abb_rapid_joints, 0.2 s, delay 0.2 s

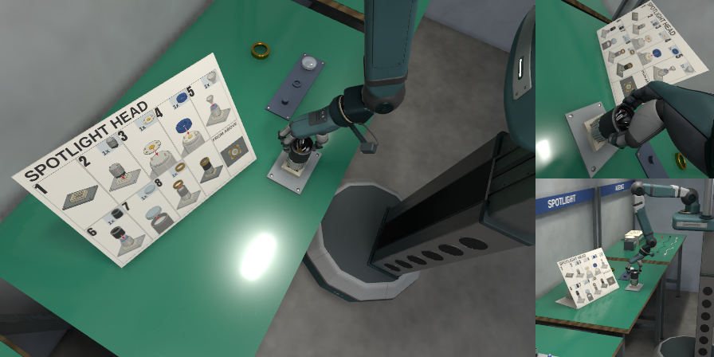R joints -22 75 126 -58 -3, 391 147 109, 2 -2 -100, 91 41 1, 48, tips 13 14 124, 24 77 125, 6 76 125. Torso joints 907. Camera 345 534 757, 11 -39 -92, -89 -45 8
MoveAbsJ [-21.8,75.2,125.6,-58.2,-2.8], vmax, fine, tool0;
g_MoveTo 47.6;
Set_thumb [13.4,14.0,124.5];
Set_index [23.8,76.8,125.4];
Set_middle [6.0,76.5,125.1];
Set_torso [907.5];

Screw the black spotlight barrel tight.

MoveAbsJ [-18.1,82.3,125.7,-72.5,39.6], vmax, fine, tool0;
g_MoveTo 32.7;
Set_thumb [16.4,26.0,122.5];
Set_index [23.0,70.8,124.5];
Set_middle [6.0,72.3,124.3];
